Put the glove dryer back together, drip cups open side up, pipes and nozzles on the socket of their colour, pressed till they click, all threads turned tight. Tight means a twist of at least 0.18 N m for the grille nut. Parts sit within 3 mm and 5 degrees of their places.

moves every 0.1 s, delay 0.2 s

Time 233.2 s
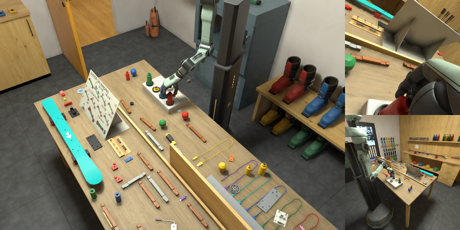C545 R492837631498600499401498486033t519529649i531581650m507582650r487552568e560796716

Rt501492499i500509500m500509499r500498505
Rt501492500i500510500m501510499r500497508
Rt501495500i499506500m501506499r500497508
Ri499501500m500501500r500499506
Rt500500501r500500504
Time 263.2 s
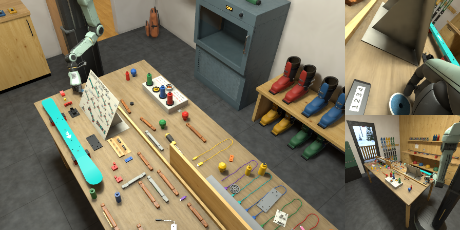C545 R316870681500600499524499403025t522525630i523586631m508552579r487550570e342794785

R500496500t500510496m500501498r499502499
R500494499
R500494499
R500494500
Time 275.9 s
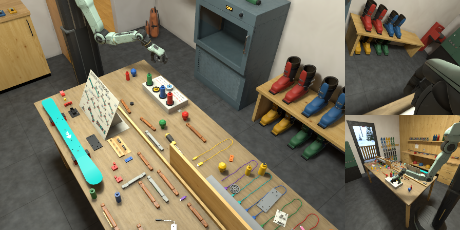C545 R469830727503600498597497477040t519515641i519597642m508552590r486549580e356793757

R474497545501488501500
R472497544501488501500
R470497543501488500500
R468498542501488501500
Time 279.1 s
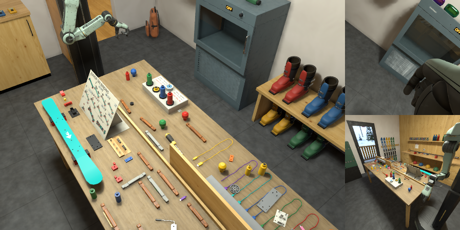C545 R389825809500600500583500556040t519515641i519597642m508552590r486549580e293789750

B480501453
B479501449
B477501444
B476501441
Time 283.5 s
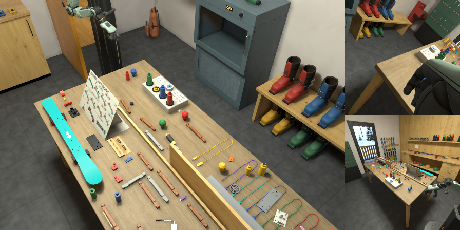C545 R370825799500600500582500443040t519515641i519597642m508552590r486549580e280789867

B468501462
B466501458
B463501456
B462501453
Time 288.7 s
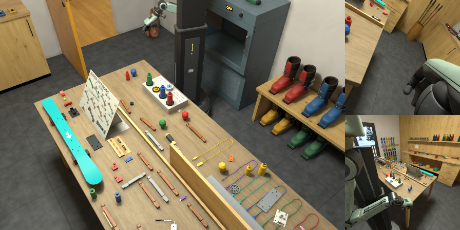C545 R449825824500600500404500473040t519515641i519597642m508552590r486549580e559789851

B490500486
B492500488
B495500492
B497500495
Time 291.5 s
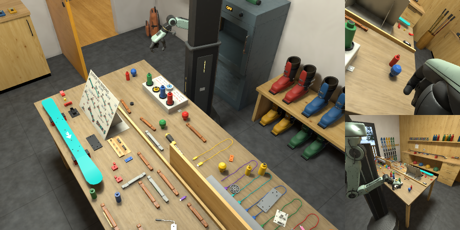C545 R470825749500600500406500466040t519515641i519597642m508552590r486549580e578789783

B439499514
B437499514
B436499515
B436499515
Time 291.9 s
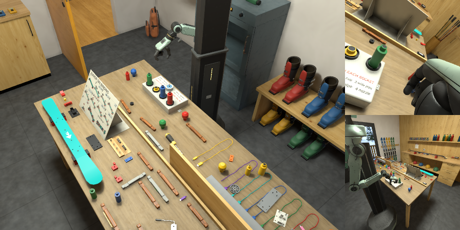C545 R480825720500600500408500462040t519515641i519597642m508552590r486549580e586789759

B435499515
B434499515
B434499515
B434499515
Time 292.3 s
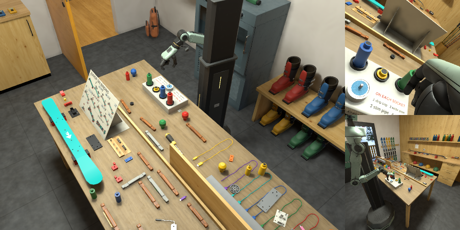C545 R493825689500600500410500457040t519515641i519597642m508552590r486549580e597789733

B434499515
B435499516
B435499516
B436499515
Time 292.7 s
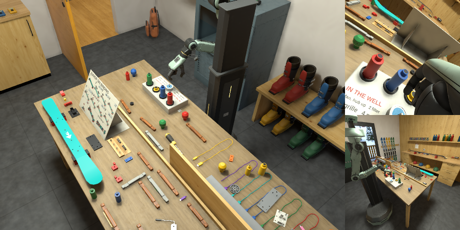C545 R507825659500600500412500453040t519515641i519597642m508552590r486549580e609789708

B436499514
B438499514
B440499514
B441499514
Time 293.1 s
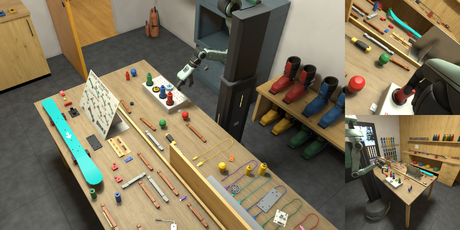C545 R522825630500600500414500449040t519515641i519597642m508552590r486549580e621789684

B442499513
B444499513
B446499512
B449499511
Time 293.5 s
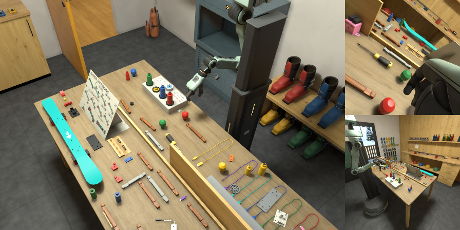C545 R537825605500600500416500445040t519515641i519597642m508552590r486549580e634789663

B452499511
B454499510
B457499509
B460500509
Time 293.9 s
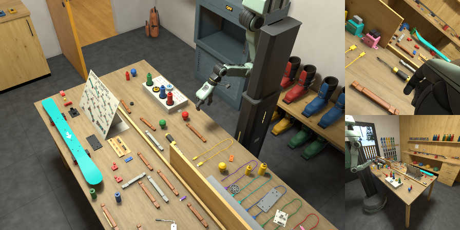C545 R550825584500600500419500442040t519515641i519597642m508552590r486549580e645789646

B463500508
B465500508
B468500508
B472500507
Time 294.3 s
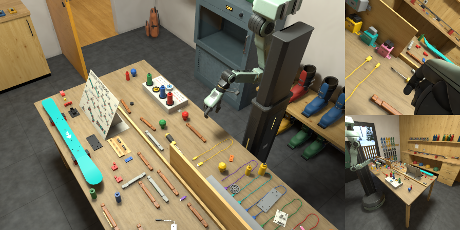C545 R561825568500600500420500440040t519515641i519597642m508552590r486549580e654789633

B476500507
B480500505
B483500504
B486500504
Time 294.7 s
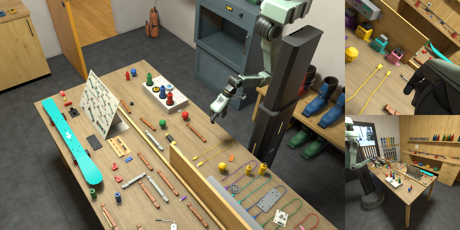C545 R569825558500600500421500439040t519515641i519597642m508552590r486549580e660789624

B490500504
B494500502
hold
hold
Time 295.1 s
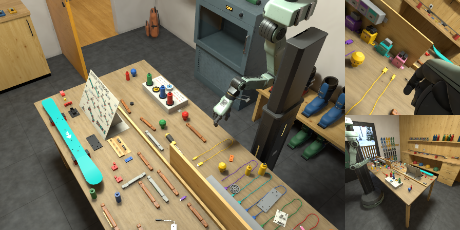C545 R572825554500600500422500438040t519515641i519597642m508552590r486549580e663789621

hold
hold
hold
hold
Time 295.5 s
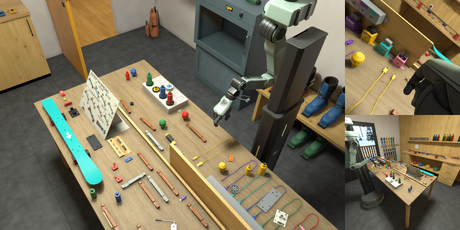C545 R572825554500600500422500438040t519515641i519597642m508552590r486549580e663789621

B501500503
B504500508
B506500515
B509500522
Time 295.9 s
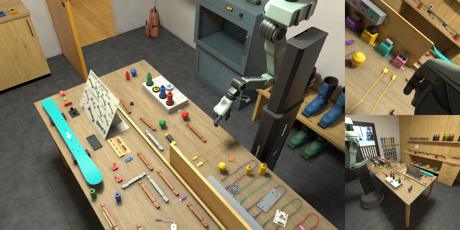C545 R572825554500600500423500437040t519515641i519597642m508552590r486549580e662789622

B512500528
B514500534
R500500500 B516501540
B518501545
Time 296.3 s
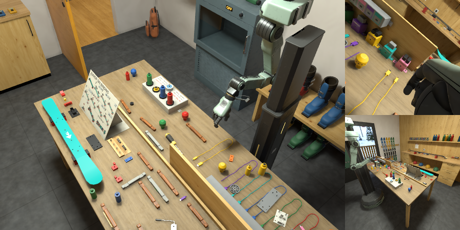C545 R571825552500600500428500431040t519515641i519597642m508552590r486549580e656789627

B521501548
B522501552
B524501557
B525502560
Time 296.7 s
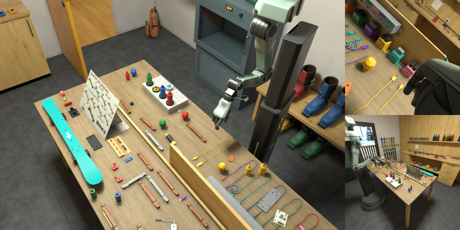C545 R571825548500600500439500421040t519515641i519597642m508552590r486549580e643789635

B526502563
B527502564
B528502564
B528502566
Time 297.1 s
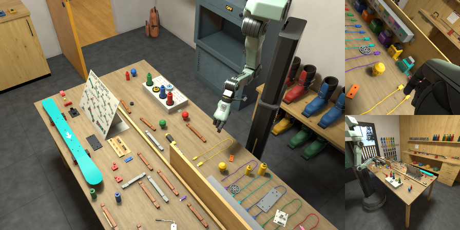C545 R572825543500600500455500410040t519515641i519597642m508552590r486549580e625789642

B528502566
B528502566
B528502565
B527502563
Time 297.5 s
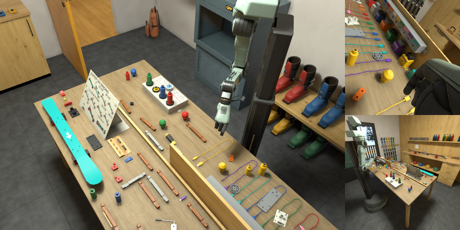C545 R573825538500600500478500403040t519515641i519597642m508552590r486549580e605789647

B526502561
B525502558
B523502554
B521501550
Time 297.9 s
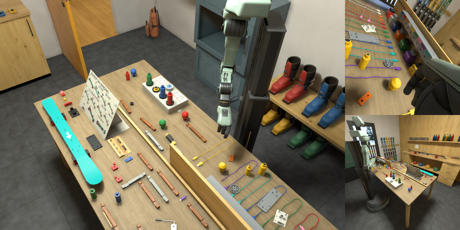C545 R575825534500600500497500400040t519515641i519597642m508552590r486549580e585789646

B520501546
B518501543
B516501538
B514501532
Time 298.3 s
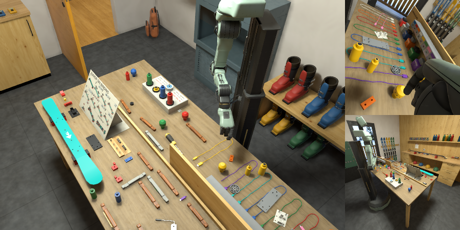C545 R577825531500600500509500400040t519515641i519597642m508552590r486549580e571789644

B511501526
B508501520
B505501514
R500500500 B503501508
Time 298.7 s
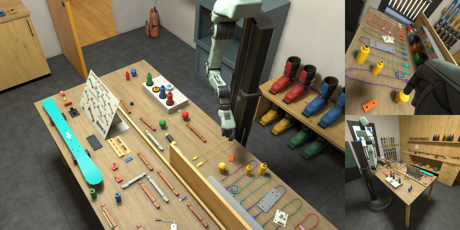C545 R578825530500600500518500402040t519515641i519597642m508552590r486549580e562789641

hold
hold
hold
R501504490500499500500 B500500500
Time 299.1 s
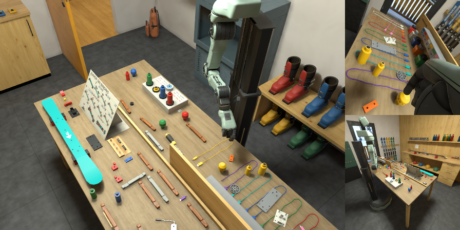C545 R578825529500600500519500402040t519515641i519597642m508552590r486549580e561789641

R502508478500497500500
R504513465500496500500
R505516456500495500500
R506517451500494500500
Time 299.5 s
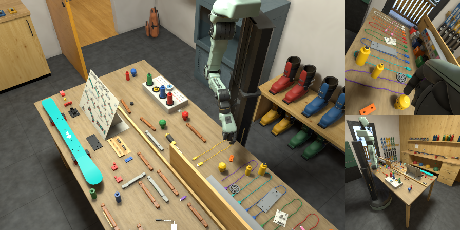C545 R579829520500600500522500403040t519515641i519597642m508552590r486549580e563792631

R506518451499494500500
R505518451499494500500
R505518451499495500500
R505518450499495500500
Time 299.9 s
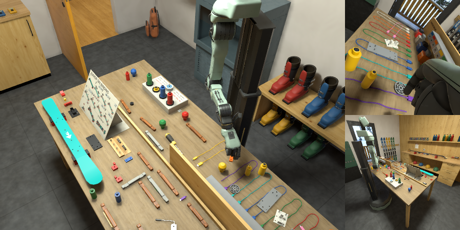C545 R582838496500600501533501405040t519515641i519597642m508552590r486549580e564796609

R506518450499494500500
R506519452499494500500
R505521455499495500500
R503527465499496500500
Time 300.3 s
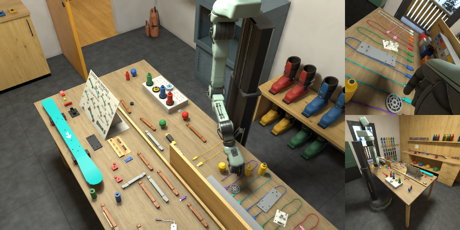C545 R584845476500600501540501408040t519515641i519597642m508552590r486549580e565795587

R503532478
R502532490498499500500
R501526498
R500515501
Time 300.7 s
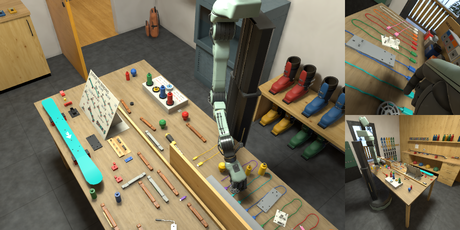C545 R585860465500600501544501410040t519515641i519597642m508552590r486549580e565793575

hold
hold
hold
R499507501
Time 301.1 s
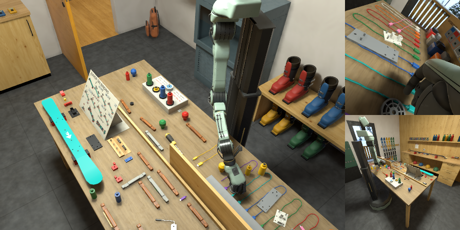C545 R585862465500600500544500410040t519515641i519597642m508552590r486549580e565793575

R498514501500500499500
R499514500
R499510500499500500500
R500505501
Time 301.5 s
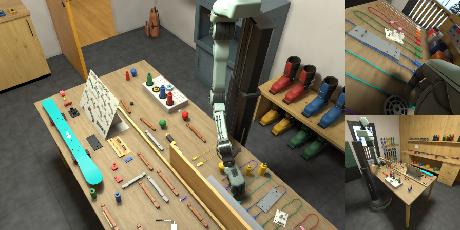C545 R585867465501600500544500410040t519515641i519597642m508552590r486549580e565792574

R500502501
hold
hold
R500502500t501504494i501497494
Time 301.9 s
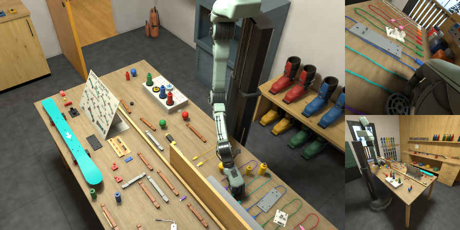C545 R585868465500600499544499410040t519515641i519597642m508552590r486549580e565792574

R500503500t502505492i502495492
R500504500t502505492i502496492
R500503500t501504493i501496493
R500502500t501504496i501496496
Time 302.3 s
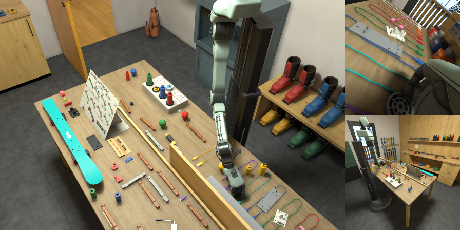C545 R585869465500600499544499410033t521520633i521592634m508552590r486549580e565792574

R500501500t501504497i501495498
Rt499501502i500497500
Rt499507501i501491498m500500497r500500497
Rt500513499i502486496m500499496r500500496
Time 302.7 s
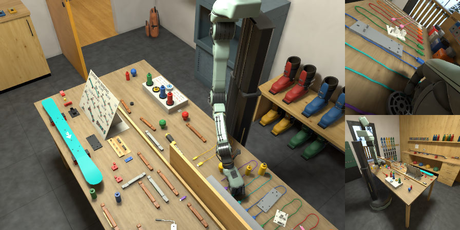C545 R585870465500600499544499410030t522522630i522591631m508552590r486549580e565792574

Rt501516497i502485495
Rt501516496m500500496r500500497
Rm500500496r500500497
Rm500500496r500500497
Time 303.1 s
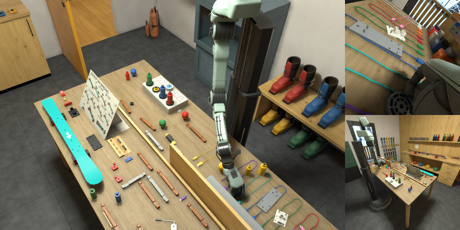C545 R585870465500600499544499410029t521522632i522590631m508552585r487549576e565792574

Rm500500496r500501497
Rm500500496r500501497
hold
R500499500m500501497r500501497
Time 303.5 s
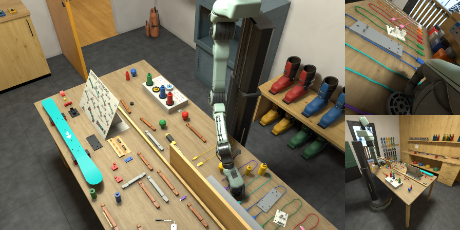C545 R585870465500600499544499410030t521522632i522590631m508552579r486550571e565792574

R500497500
R500495500
R500494501m500501499r500501498
R500493501
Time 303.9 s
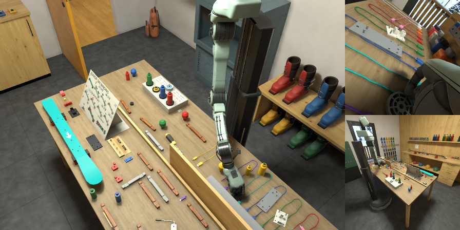C545 R585868465500600499544499410030t521522632i522590631m508553577r486551569e565792574

R500494500
R500496499
hold
hold
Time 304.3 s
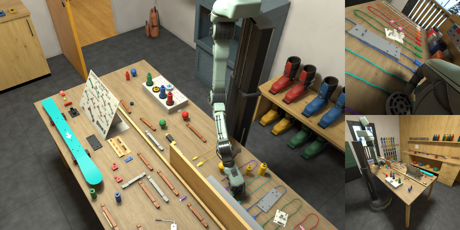C545 R585866465500600499544499410030t521522632i522590631m508554576r486551567e565793575

hold
R498489502
R494478506500501500500
R484471513500502500500
R475468521501504500500
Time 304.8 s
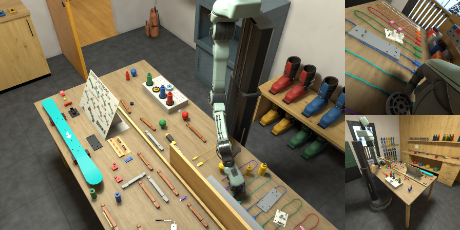C545 R584863465500600499544499410030t521522632i522590631m508554576r486551567e565793577

R470468525501505500500
R467470527501505500500
R466471528501505500500
R465472529501505500500
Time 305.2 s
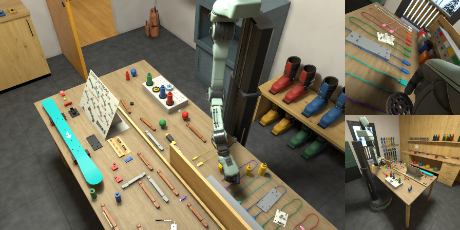C545 R573849475500600499538499407030t521522632i522590631m508554576r486551567e563795589

R465474530501505500500
R465475530501505500500
R464475531501505500500t501517495
R464476532501506500500
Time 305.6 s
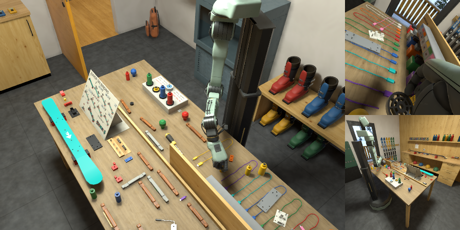C545 R555835490501600499529498404030t521522632i522590631m508554576r486551567e563796599

R464478533501507501500
R465480534501507501500
R465481535501508501500
R465482536502509500500
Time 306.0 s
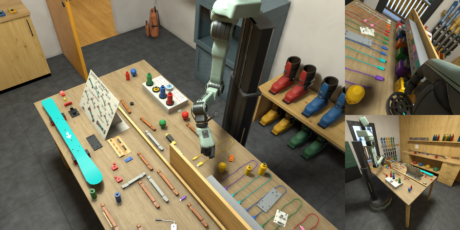C545 R542826503501600498521498402030t521522632i522590631m508554576r486551567e566796606

R465483536502509500500
R465485538501509500500
R466487539501510501500
R466489539501510501500
